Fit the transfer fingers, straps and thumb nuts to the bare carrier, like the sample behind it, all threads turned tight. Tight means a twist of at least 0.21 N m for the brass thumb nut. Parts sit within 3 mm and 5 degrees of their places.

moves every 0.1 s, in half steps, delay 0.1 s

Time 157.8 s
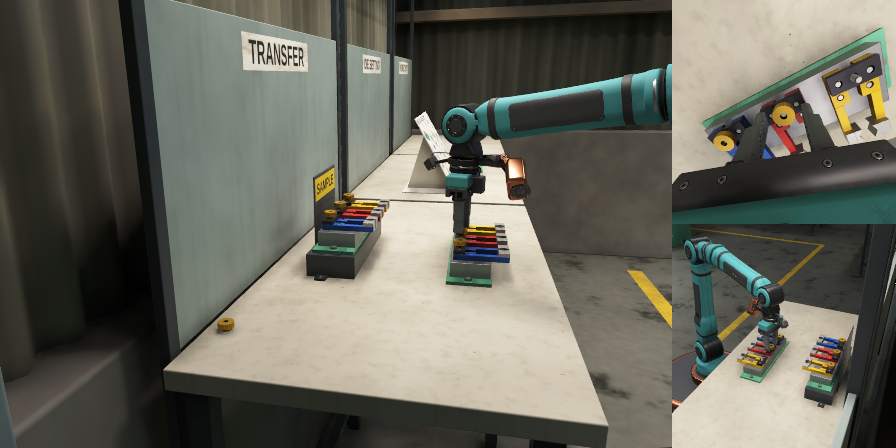C515 R568584543500600500547500588042

R477420474500460500500
R455444452500420500500
R434474433500386500500
R425490426500372500500
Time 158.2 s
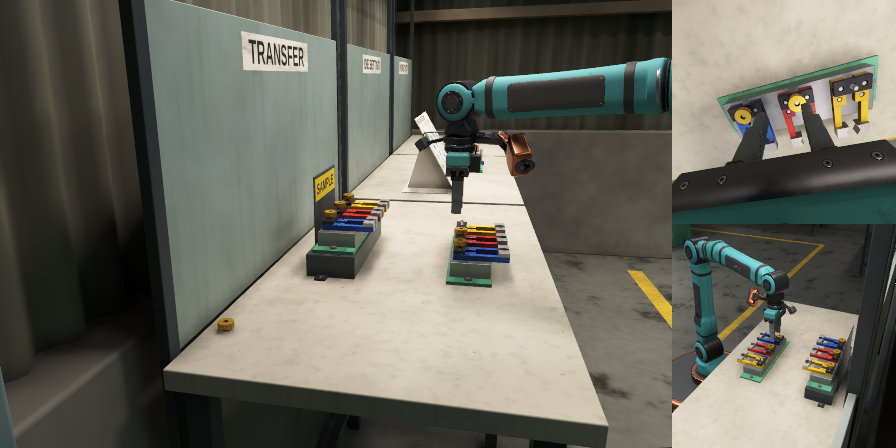C515 R563573538500600500518500598042

R424496424500368500500
R424496424500368500500
R424498422500368500500
R424498422500368500500
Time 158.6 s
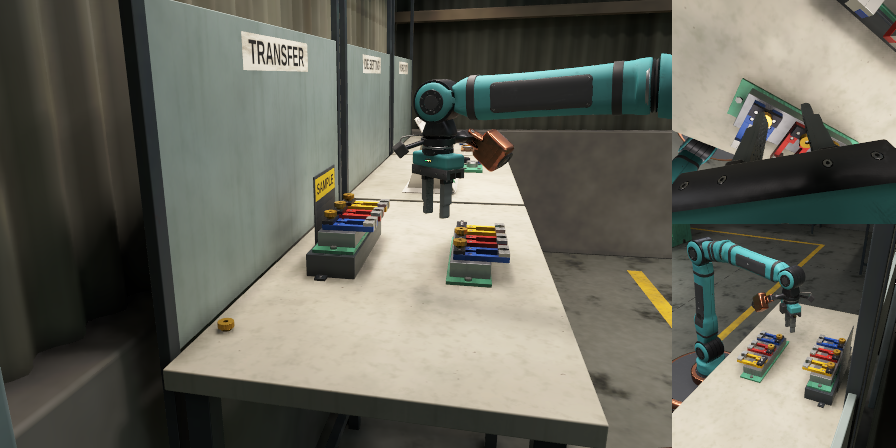C515 R549572525501600500441500581042

R424498422500368500500
R424498422498368501500
R424500424499368503500
R424500424499368503500
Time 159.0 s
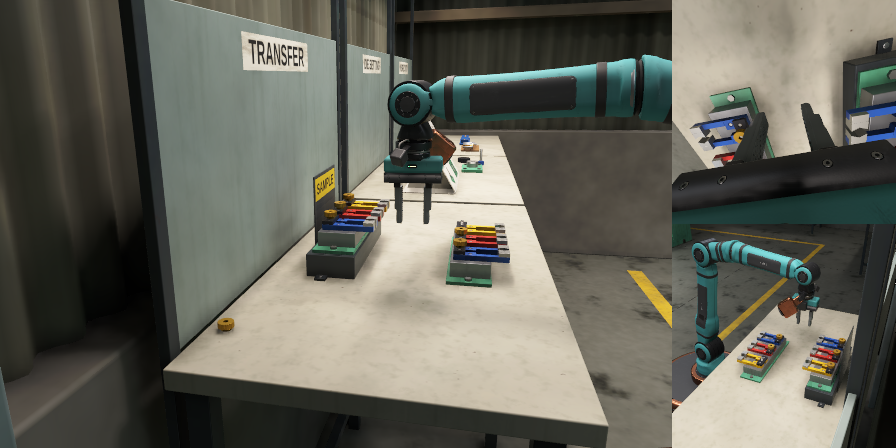C515 R535572511501600500401501512042

R424500424499368503500
R424500424498368501500
R424502424498368501500
R424502424499368503500
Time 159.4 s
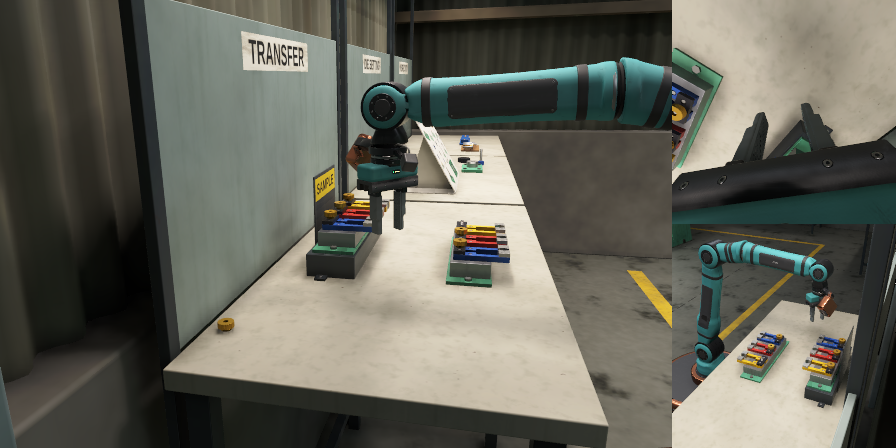C515 R521573497501600500424501435042

R424502422499368503500
R424500422499368503500
R424502424498368501500
R423502424498368501500
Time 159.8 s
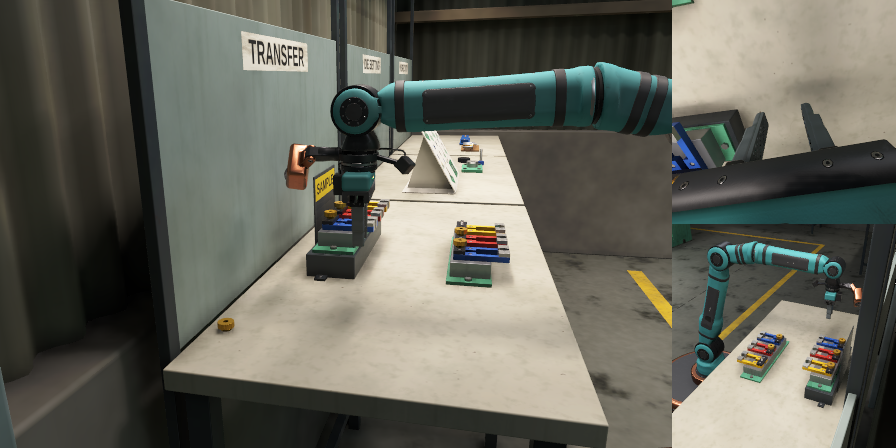C515 R508574484501600501495501400042

R423504424498368501500
R424504424498368501500
R424504424498368501500
R424504424498368501500
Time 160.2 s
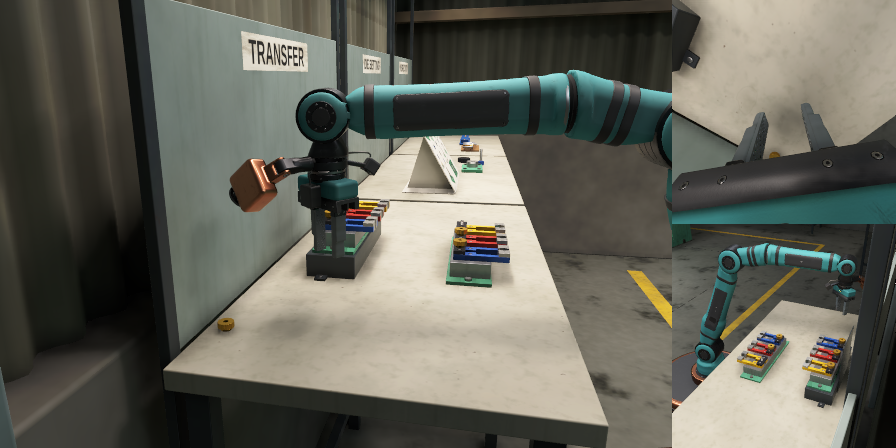C515 R494575470501600501570500428042

R423504424498368501500
R423504426498368501500
R426506428498372501500
R431508430500380500500
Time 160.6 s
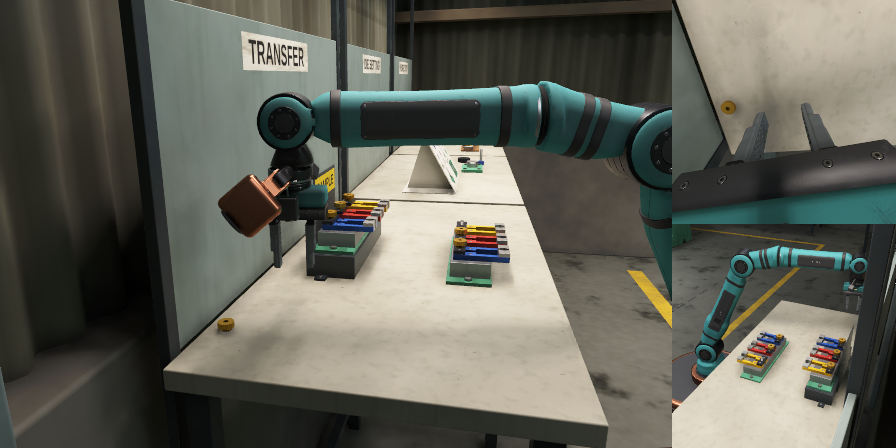C515 R480576457500600500600500502042

R443508441500400500500
R458508457500428500500
R472510478504456505500
R479514499509480514500
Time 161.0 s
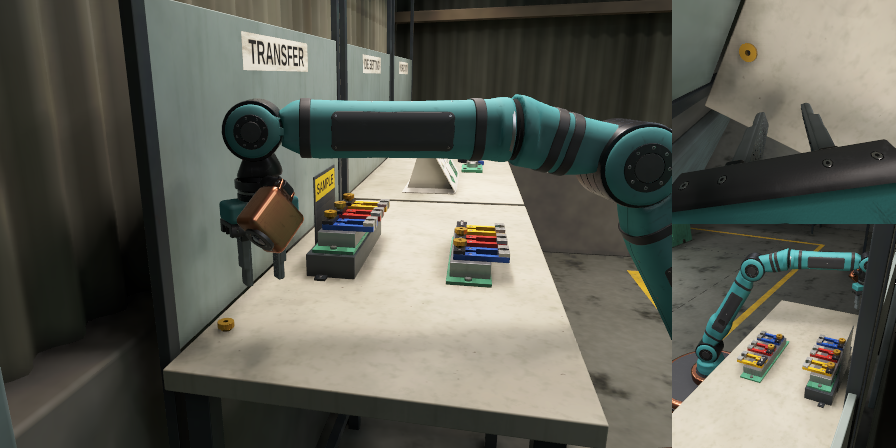C515 R470578447500600501583500556042

R478520511516492524500
R475526519520498529500
R471530520521500531500
R468532523521502531500
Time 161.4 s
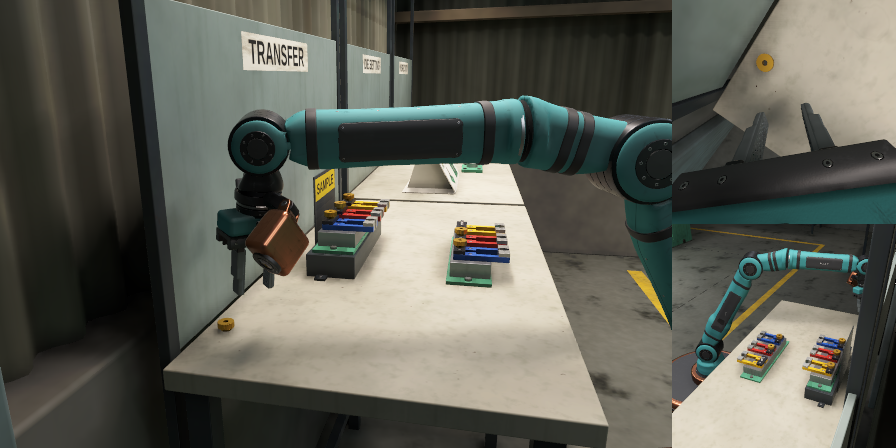C515 R465582449486599510579505562042

R466536524521502531500
R464538526521500531500
R464540526516500524500
R466542526509500516500
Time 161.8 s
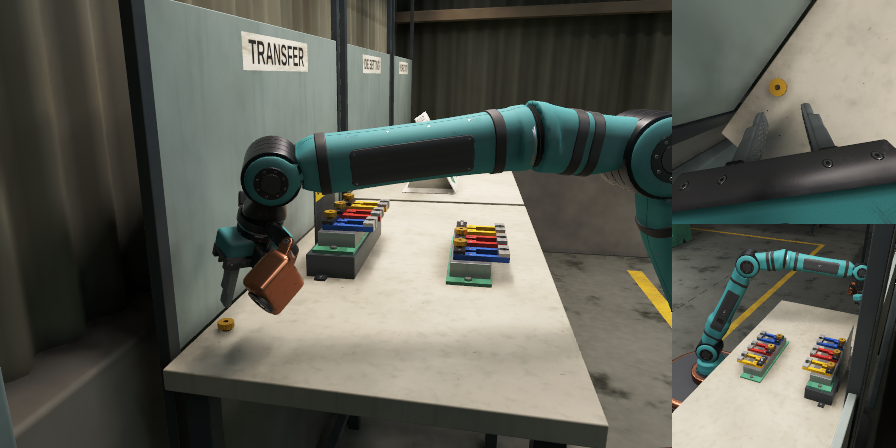C515 R459589453469592522577511562042

R473538521
R485522513
R496504506
hold
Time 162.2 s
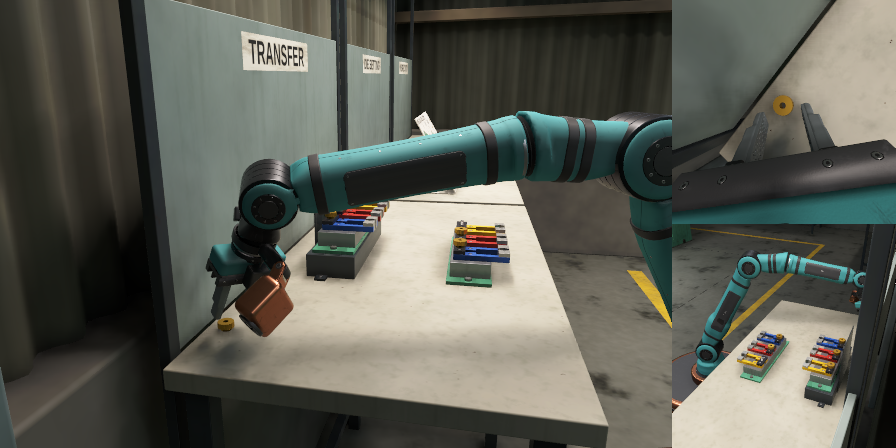C515 R454595457465590524577513562042

hold
hold
R497514503500500500494
R492530507
R490536508
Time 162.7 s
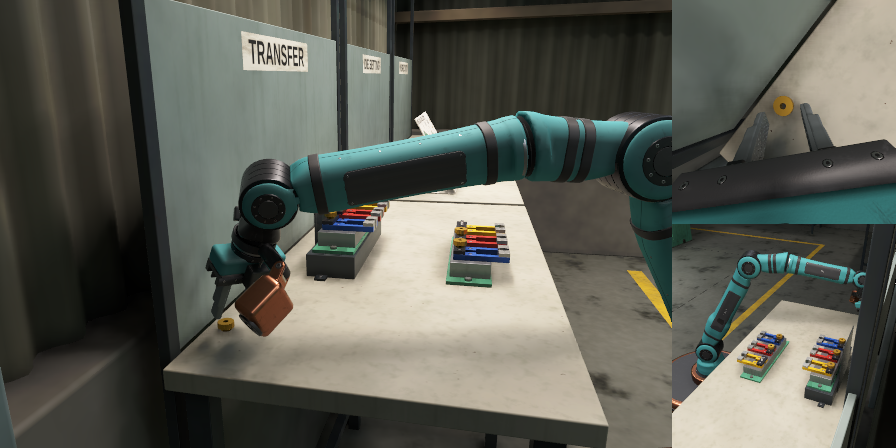C515 R454595457465590524577513562036

R491526505
R497510503
hold
hold
